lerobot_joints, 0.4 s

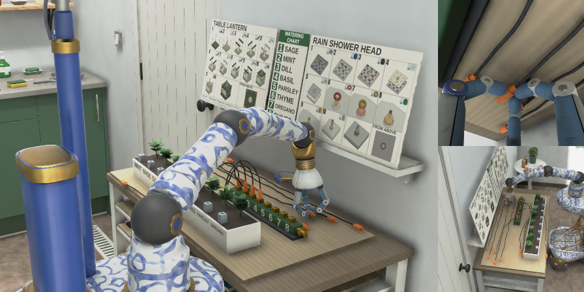R joints -29 63 -20 51 9 68 8, 658 177 879, 4 -16 -99, 99 13 2, 9, tips 0 -15 132, 9 8 130, -4 9 129. Torso joints 527. Base. Camera -423 -1028 1623, 50 81 -31, 85 -53 0
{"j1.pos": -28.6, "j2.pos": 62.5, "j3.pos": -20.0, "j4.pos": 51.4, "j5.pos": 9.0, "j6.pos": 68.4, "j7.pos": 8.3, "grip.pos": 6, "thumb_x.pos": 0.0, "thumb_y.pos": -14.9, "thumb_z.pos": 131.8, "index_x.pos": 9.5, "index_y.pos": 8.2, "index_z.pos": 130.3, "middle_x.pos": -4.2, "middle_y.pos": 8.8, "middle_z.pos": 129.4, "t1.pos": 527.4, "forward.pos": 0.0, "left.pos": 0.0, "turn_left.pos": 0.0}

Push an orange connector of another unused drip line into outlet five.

{"j1.pos": -28.7, "j2.pos": 61.8, "j3.pos": -20.1, "j4.pos": 51.1, "j5.pos": 8.9, "j6.pos": 69.5, "j7.pos": 8.4, "grip.pos": 0, "thumb_x.pos": 0.0, "thumb_y.pos": -3.1, "thumb_z.pos": 124.4, "index_x.pos": -2.2, "index_y.pos": -1.2, "index_z.pos": 120.4, "middle_x.pos": 3.1, "middle_y.pos": -1.7, "middle_z.pos": 120.3, "t1.pos": 527.4, "forward.pos": 0.0, "left.pos": 0.0, "turn_left.pos": 0.0}
